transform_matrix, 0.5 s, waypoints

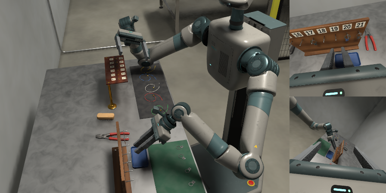R 531 -146 362, 21 95 -21, 92 -12 38, 128. L 672 208 112, 72 -19 -67, -26 -97 0, 28. Camera 944 1062 1067, -28 -75 -60, -92 39 -5
right matrix: -0.342 0.916 0.211 0.531 0.277 -0.116 0.954 -0.146 0.898 0.385 -0.214 0.362; gripper: 0.128
left matrix: 0.650 -0.256 0.715 0.672 -0.171 -0.967 -0.190 0.208 0.740 0.001 -0.672 0.112; gripper: 0.028

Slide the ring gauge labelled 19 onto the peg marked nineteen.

right matrix: -0.343 0.915 0.211 0.531 0.277 -0.116 0.954 -0.145 0.898 0.385 -0.214 0.362
left matrix: 0.649 -0.256 0.716 0.701 -0.171 -0.967 -0.191 0.297 0.742 0.002 -0.671 0.115
